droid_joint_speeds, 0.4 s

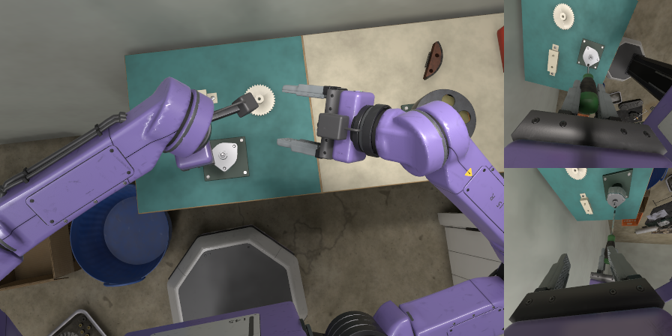R joints 97 85 114 123 102 76 119, 446 -208 293, 40 68 -61, -91 27 -31, 70. L joints 133 5 72 81 101 106 -54, 439 -56 242, 0 0 -100, -100 -3 0, 29. Torso joints 689. Camera 320 -127 930, 9 -1 -100, -19 -98 -1

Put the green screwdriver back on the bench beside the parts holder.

[-0.06, 0.06, -0.08, 0.21, -0.26, -0.40, 0.40, 0.25, 0.06, -0.03, -0.06, -0.03, 0.09, 0.00, 1.64, 0.80, 0.000]
